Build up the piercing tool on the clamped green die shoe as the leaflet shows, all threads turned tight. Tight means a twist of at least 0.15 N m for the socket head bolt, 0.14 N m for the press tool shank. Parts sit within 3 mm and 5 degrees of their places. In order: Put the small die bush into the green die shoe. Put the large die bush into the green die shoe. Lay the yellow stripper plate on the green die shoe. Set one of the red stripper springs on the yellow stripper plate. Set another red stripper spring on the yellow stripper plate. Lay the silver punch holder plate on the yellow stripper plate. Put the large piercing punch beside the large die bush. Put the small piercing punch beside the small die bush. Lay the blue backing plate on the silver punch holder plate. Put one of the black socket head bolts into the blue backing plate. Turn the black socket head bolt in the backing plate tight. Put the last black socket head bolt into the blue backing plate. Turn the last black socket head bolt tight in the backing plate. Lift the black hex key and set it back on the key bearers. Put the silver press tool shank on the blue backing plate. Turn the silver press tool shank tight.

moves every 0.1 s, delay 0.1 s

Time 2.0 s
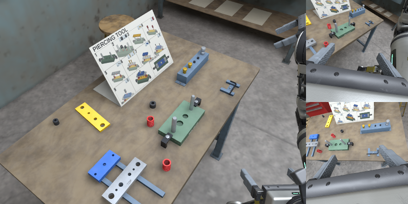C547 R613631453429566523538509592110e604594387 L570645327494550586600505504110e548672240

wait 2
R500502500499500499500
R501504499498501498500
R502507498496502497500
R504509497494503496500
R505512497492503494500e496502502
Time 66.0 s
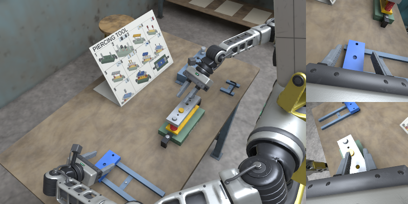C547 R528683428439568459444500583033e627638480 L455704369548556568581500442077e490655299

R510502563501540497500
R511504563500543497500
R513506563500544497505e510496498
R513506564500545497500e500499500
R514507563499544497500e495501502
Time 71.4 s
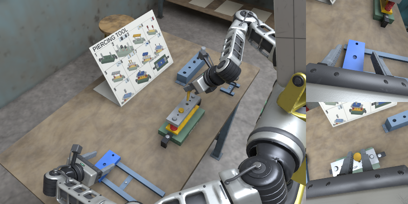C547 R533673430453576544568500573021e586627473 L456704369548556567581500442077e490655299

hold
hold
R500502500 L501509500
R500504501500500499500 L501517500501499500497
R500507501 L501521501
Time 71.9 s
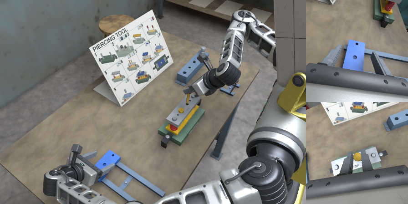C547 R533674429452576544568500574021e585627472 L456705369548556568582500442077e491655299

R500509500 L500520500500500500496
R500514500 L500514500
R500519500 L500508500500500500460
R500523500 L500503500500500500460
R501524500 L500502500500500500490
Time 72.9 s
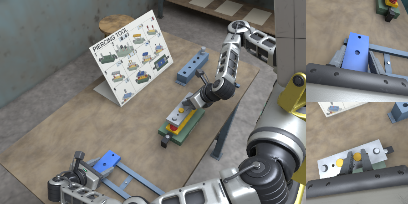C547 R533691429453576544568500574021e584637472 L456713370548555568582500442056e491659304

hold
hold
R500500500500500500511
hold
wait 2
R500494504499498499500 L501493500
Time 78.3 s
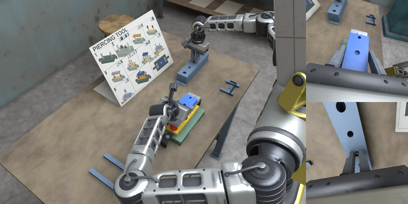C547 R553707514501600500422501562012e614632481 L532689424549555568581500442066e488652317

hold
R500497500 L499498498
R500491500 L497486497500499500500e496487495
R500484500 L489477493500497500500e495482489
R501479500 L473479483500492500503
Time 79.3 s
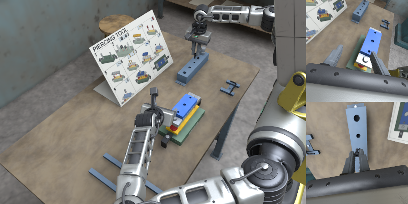C547 R551689507500600501409500542012e618626481 L509680409527556578594501467071e488643297

R485481450500460499500 L452498470499481500500
R484485448499457500500 L452499470499481500500
R484488447499454500500e490493499 L452501469500482500500
R484490447499452500500e484491498 L454502470500484500500
R484492447499451500500 L461506474499488500500e510496481
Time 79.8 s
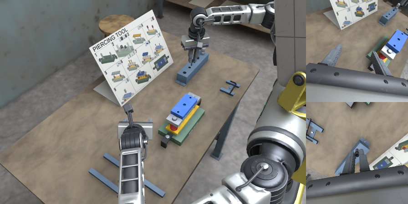C547 R544680480500600501406500465012e616622481 L484679393499556583600500501076e494639278

R484494447500451500500 L472507482499492500500e506496489
R484495446500451500500 L486505491
R484495446499451500500 L496501497500499500500
R484496446499452500500 L499500500
R484498447500454500500
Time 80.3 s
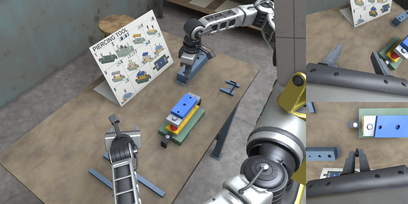C547 R536677454500600501462500408012e604619478 L474681386492557582599500510076e498638272

R485499446500456500500
R484500446499459500500e462496484
R484501446499463500500
R485504450500468500500
R489510461500476500500
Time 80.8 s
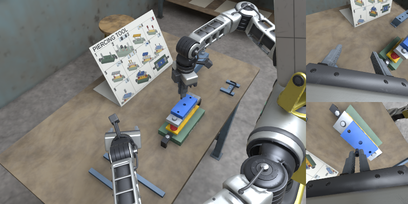C547 R528676425500600500539500408012e584618471 L474681386491557582599500510076e497638272

R493513475499485500500
R497508489
hold
R500500500500500501500
hold
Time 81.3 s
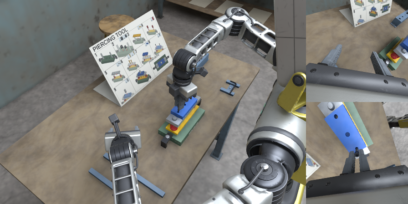C547 R525680413500600499560500420012e575620465 L474681386491557582599500510076e497638272

hold
hold
R499502500
R499505500501500499500
R499508500
R500510500500500500500
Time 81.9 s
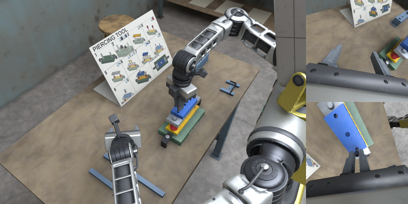C547 R524682413500600500560500420012e574621465 L474681386491557582599500510076e497638272

R500513500
R500514501500504500500
R500510500500525500500
R500503500500547500500
R499502500500559500500e500497500
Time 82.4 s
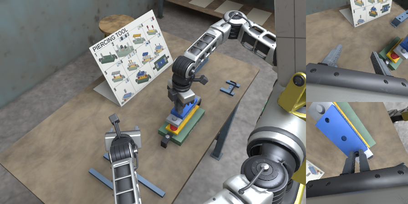C547 R525687413500600500540500408012e574624465 L474681386491557582599500510076e497638272

R499502500500561500500
R499502500500562500500
R499502500500562500500e500495499
R499502501500561500500
R499502500500561500500
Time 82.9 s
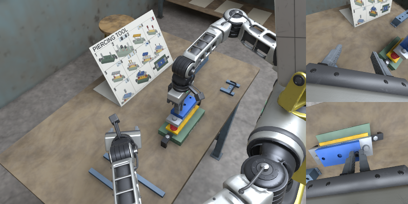C547 R525687413500600500435500424012e574622464 L474681386491557582599500510076e497638273

R499502500500562500500
R499502500500562500500
R499502500500562500500
R499501501500562500500e500494499
R499501501500561500500
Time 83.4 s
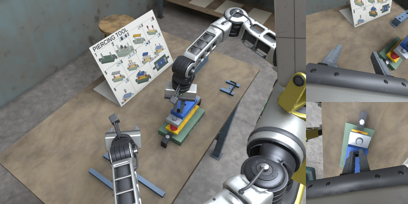C547 R524687413500600500403500526012e574621464 L474681386491557582599500510076e497638272

R499501500500561500500
R499501500500562500500
R499501500500562500500
R499501500500562500500e499495498
R499501500500562500500
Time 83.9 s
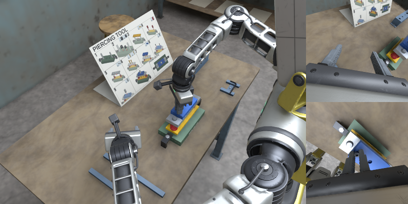C547 R524687413500600500481500598012e574618464 L474681386491557582599500510076e497638272

R499501500500561500500
R499501500500561500500e499492497
R499501500500562500500
R499501500500562500500
R499501500500561500500
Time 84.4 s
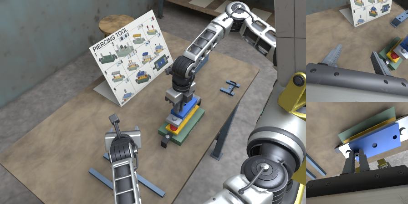C547 R524687413500600500580500560012e574615463 L474681386491557582599500510076e497638272

R499501500500561500500
R499501500500562500500
R499501500500558500500e499493497
R499501500500537500500
hold
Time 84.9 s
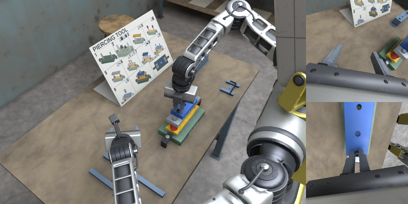C547 R524687413500600500591500460012e573612462 L474681386491557582599500510076e497638272

hold
hold
R499501500500501500510
R499501500500501500509
hold
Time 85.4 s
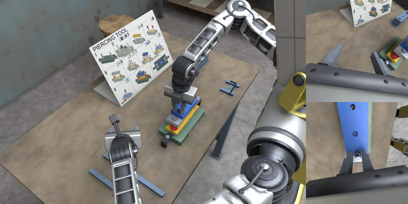C547 R524687413500600500589500454022e573611461 L474681386491557582599500510076e497638272

hold
R500500500500486500500
R500500500500462500500
R500500500500446500500
R501500500500440500500
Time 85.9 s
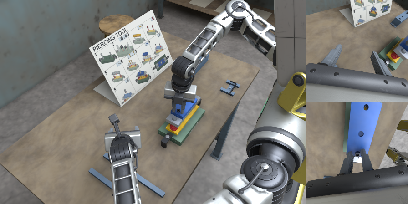C547 R524687413500600500599500488021e573612462 L474681386491557582599500510076e497638272

R500500500500439500500e501504502
R500500500500439500500
R500500500500439500500
R500500500500439500500
R500500500500439500500
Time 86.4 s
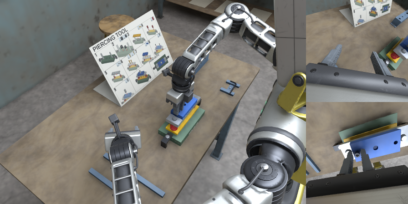C547 R524687413500600500554500584021e573616463 L474681386492557582599500510076e497638272

R500500500500439500500e500504501
R500500501500439500500
R500500500500440500500
R500500500500440500500
R500500500500439500500e501501501
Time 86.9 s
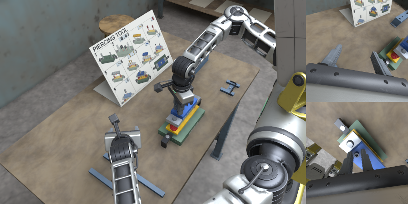C547 R524687413500600500448500586021e574619464 L474681386491557582599500510076e497638272

R500500500500439500500
R500500500500439500500
R500500500500439500500
R500500500500439500500
R500500500500439500500
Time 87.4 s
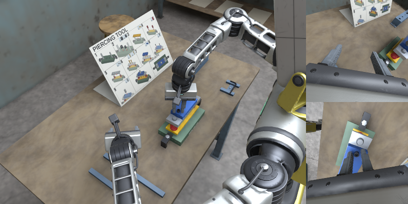C547 R524687413500600500400500490021e574621464 L474681386492557582599500510076e497638272

R500500500500439500500e500500500
R500500500500439500500
R500500500500439500500
R500500500500439500500
R500500500500440500500
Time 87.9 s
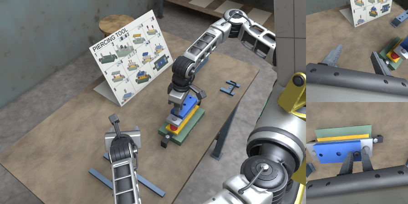C547 R524687413500600500465500406021e574622465 L474681386491557582599500510076e497638272

R500500500501440500500
R500500500501439500500e500499500
R500500500500452500479
R500500500500476500500
hold
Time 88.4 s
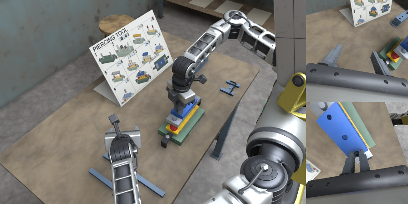C547 R524687413500600500558500419012e574623465 L474681386492557582599500510076e497638272

hold
R500500501500514500500
R500500501500537500500
R500500501500554500500
R500500501500560500500
